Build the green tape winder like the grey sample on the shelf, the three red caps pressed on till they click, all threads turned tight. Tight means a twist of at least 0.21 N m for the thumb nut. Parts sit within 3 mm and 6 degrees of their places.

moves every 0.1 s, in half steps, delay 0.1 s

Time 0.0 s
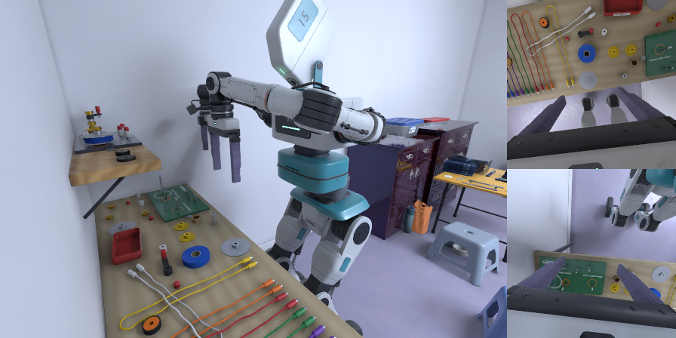C519 R450571523500600500550500413128e478502592 L477564428500600500450500587128e532513380

hold
R500496500 L500496500
R500482500e500482500 L500482500e500482500
R500466500e500464500 L500466500e500466500
R500454500e500456500 L500454500e500456500
R500448500e503454499 L500448500e499454502
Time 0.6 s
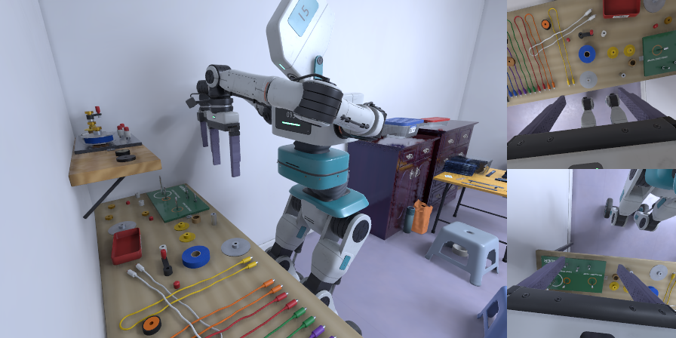C519 R450565523500600500550500413128e478498592 L476559428500600500450500587128e532509380

R500454500e500458500 L500452500e499456502
R500458500e500458500 L502458501e500458500
R500460500e500458500 L500462500e500460500
R500460500e500460500 L500462500e500460500
R500466500e499462502 L500466500e500462500
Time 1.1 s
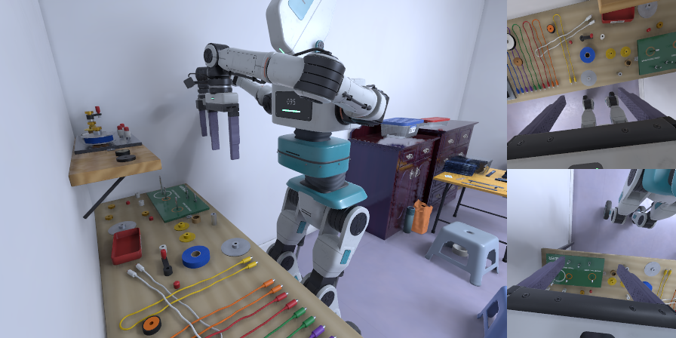C519 R450551523500600500550500413128e479484592 L477545428500600500450500587128e532495381

R500476500e497468501 L500476500e501468498
hold
hold
hold
hold
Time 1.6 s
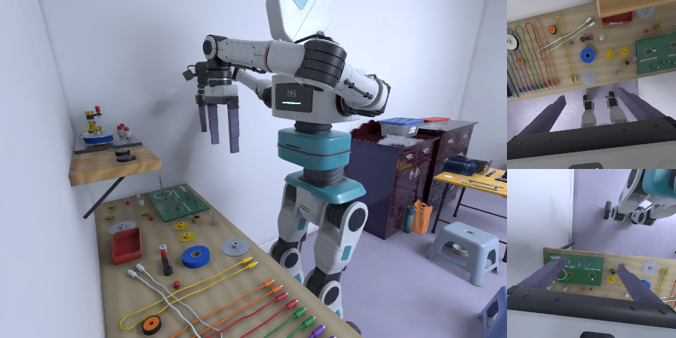C519 R450549523500600500550500413128e478480592 L476543428500600500450500587128e533491380

hold
E496498
E478490
E453480
E436472
E441474
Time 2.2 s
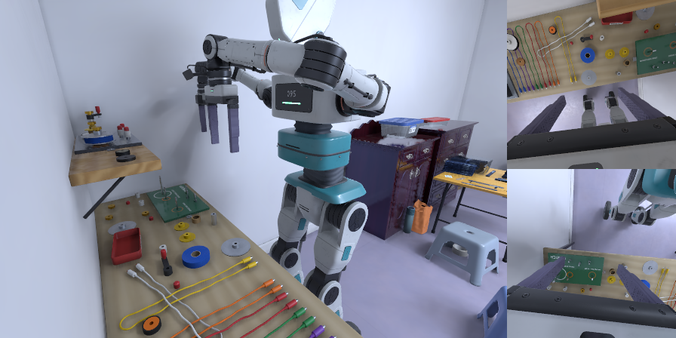C519 R450549523500600500550500413128e478480592 L477542428500600500450500587128e533491380

E462483
hold
hold
hold
hold
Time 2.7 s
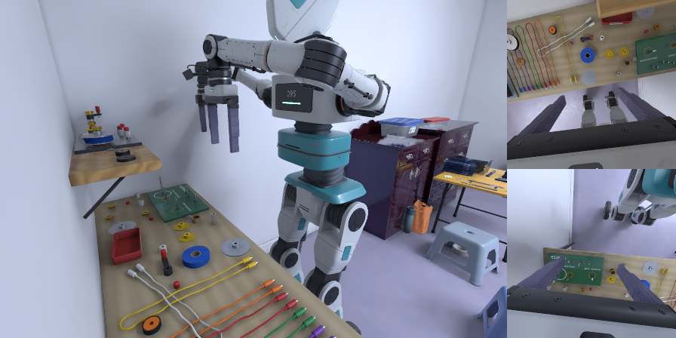C519 R450549523500600500550500413128e478480592 L477542428500600500450500587128e533491380

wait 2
R500500500500538500460 L513502489
R500500500500578500460 L528504476
R500500500500592500460 L544508461
R500500500500592500500 L556510451
R500500500500590500500 L561510446
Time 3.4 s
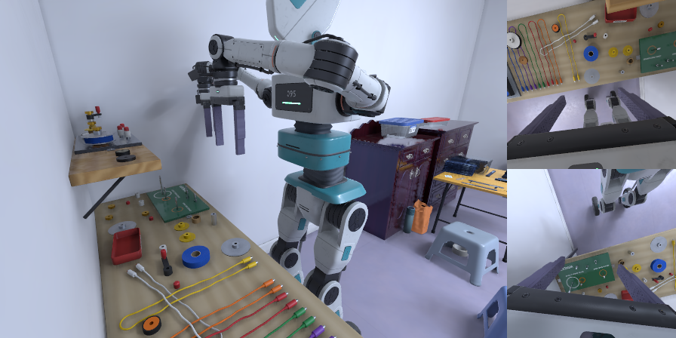C519 R450549523500600500506500400128e479477592 L482543423500600500450500587128e538492375

R500498500500590500500 L562510444
R500498500500592500500 L562512444
R500500500500592500460 L563512447
R500500500500590500472 L563512447
R500500500500590500500 L561512446e578512472
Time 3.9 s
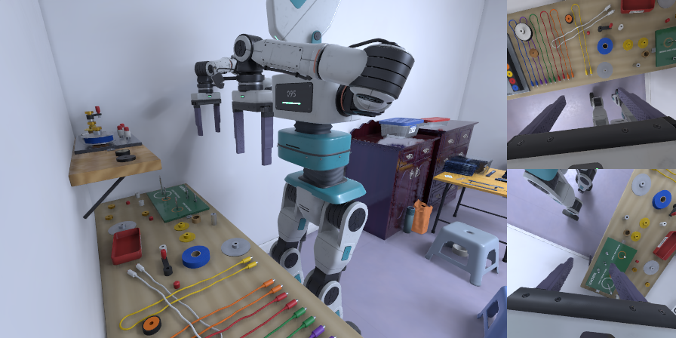C519 R450549523500600500422500438088e483470590 L501547407499600500450499587128e561498361

R500500498500592500500 L562512444e583508478
R500500500500586500500 L562512444e584514482
R500500500500552500500 L561512446
R500500500500518502500 L559510446
L557510449
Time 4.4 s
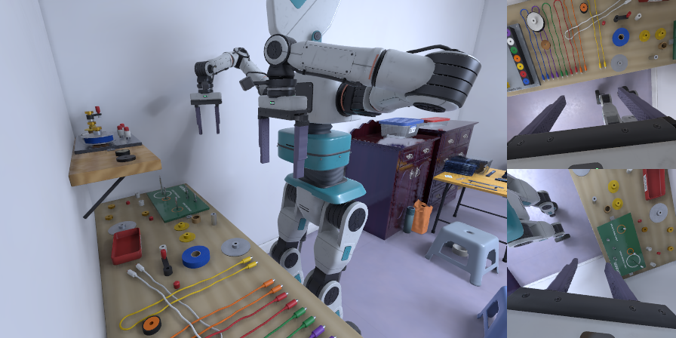C519 R450549523500600500400500500066e486465587 L518550391499600500450500587128e585502357

L553510455
L541508464
L526504475
L513502489
hold
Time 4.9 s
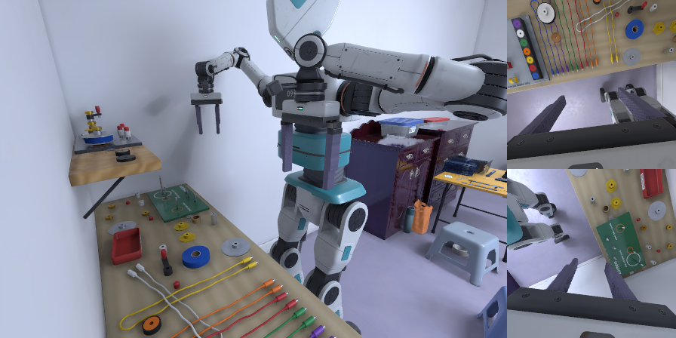C519 R450549523499600500400499500066e486465587 L529552382499600500450500587128e597505357

hold
hold
B501500503
B502500511
B504500522
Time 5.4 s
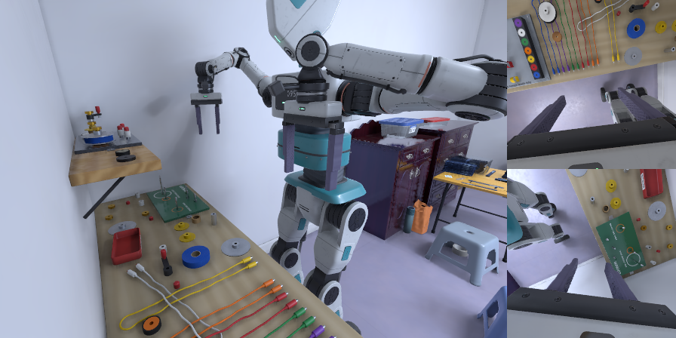C519 R450549522500600500400499499066e484465586 L530552381500600500449500586128e599505358

B507500534
L501500498 B509500545
R499500498 B511501554
B513501562
L503500499 B514501568
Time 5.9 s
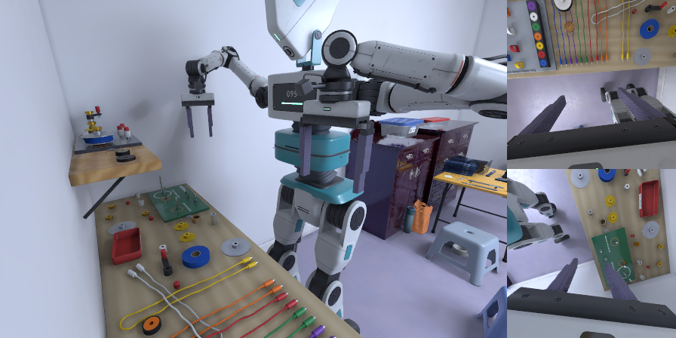C519 R443549500500600500401500483066e464464566 L544552374500600500436500577128e619505363

R499500497 B514501573
R501500498500498500500 B515501576
B515501577
R500500500500500500500 B515501576
B515501573
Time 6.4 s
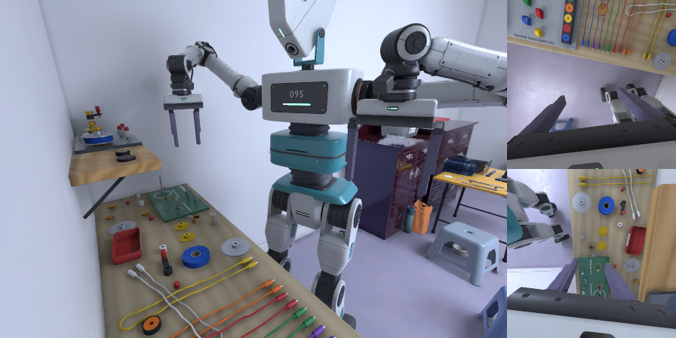C519 R439549459500600500411500455066e441464529 L572552368500600500417500556128e647505378

B514501568
B512501561
B510501553
B509500544
L498500501 B507500534
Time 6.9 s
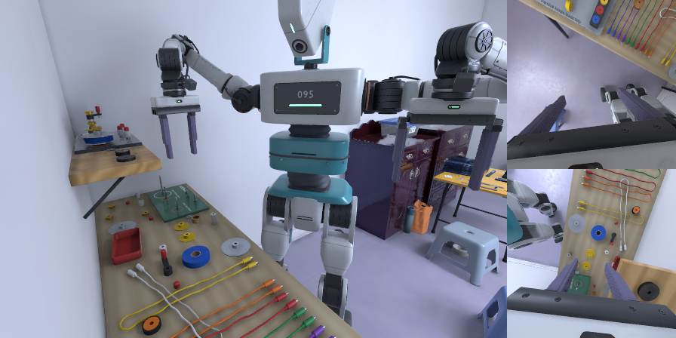C519 R445549426500600500423500436066e431464496 L596552369500600500406500535128e665505395

R498500501 L497500500 B504500523
B502500511
R499498503 L500500500
hold
hold
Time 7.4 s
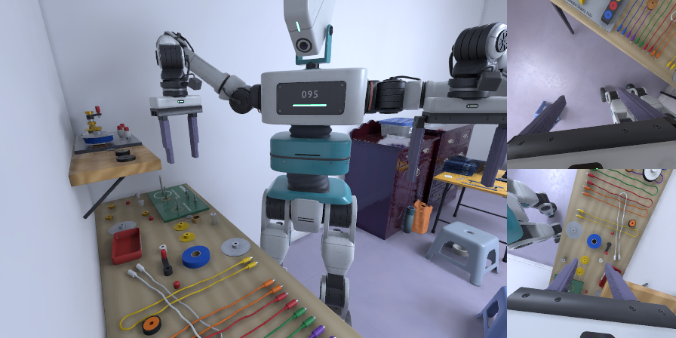C519 R447548419500600500427500431066e429464490 L602552370500600500404500529128e668505399

L500500500
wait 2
E496500
E476500
E446500
E417500
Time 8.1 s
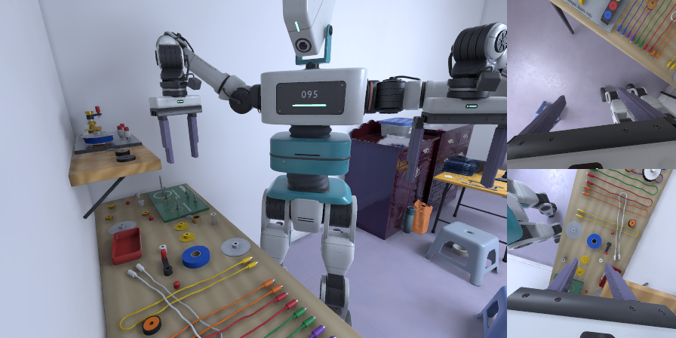C519 R447548419500600500427500431066e429465490 L602552370500600500404500529128e668505399

E405500
E414500
E443500
hold
hold
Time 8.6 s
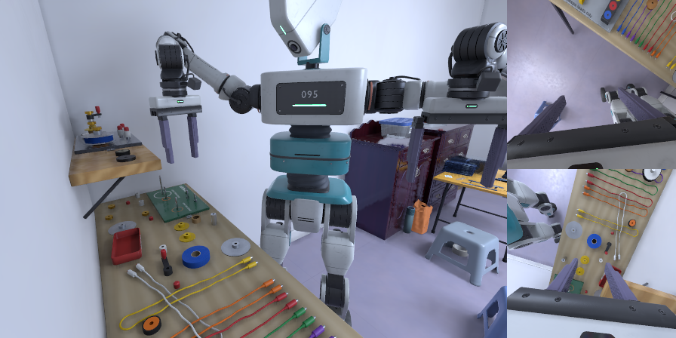C519 R447548419500600500427500431066e429465490 L602552370500600500404500529128e668505399

hold
hold
hold
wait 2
B500500505
B500500515
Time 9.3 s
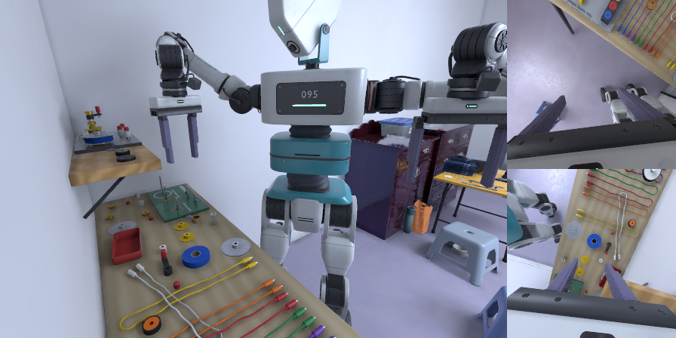C519 R447548419500600500427500431066e429465490 L602552370500600500404500529128e668505399

B500500526
B500500537
R501500498 L502500501 B500500547
B500500556
L502500501 B500500563
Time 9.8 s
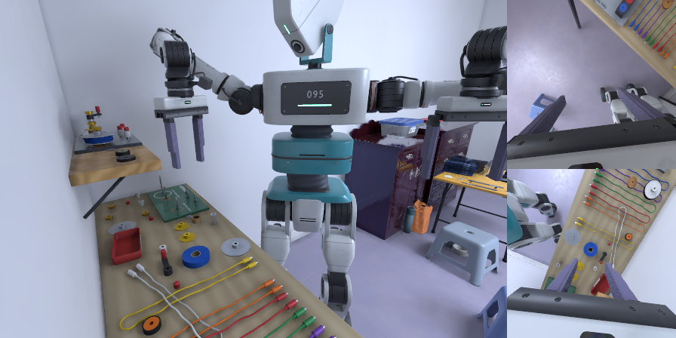C519 R458549403500600500439500421066e429464470 L618552379500600500401500514128e679505418

B500500569
R501500498 B500500574
B500500577
B500500577
L501500502 B500500576
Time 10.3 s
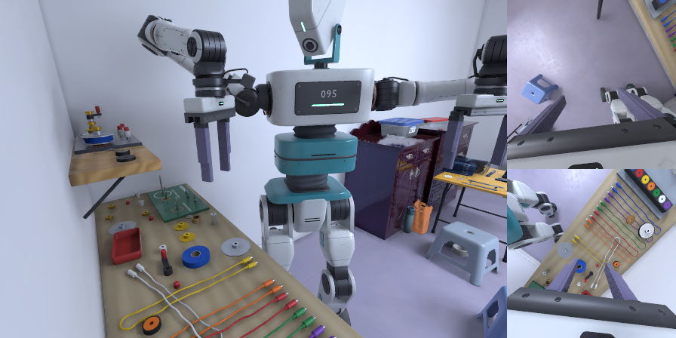C519 R482549379500600500464500407066e436464435 L642552401500600500401500485128e690505456

B500500573
B500500569
B500500563
L499500498 B500500556
B500500548
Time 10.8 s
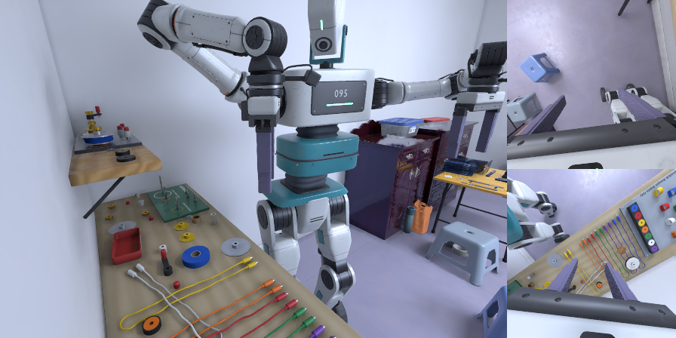C519 R509548364500600500488500401066e450464407 L659552426500600500408500461128e690505491

R498500501 B500500538
B500500527
R498500501 B500500516
R498500501 L499500498
R498500501
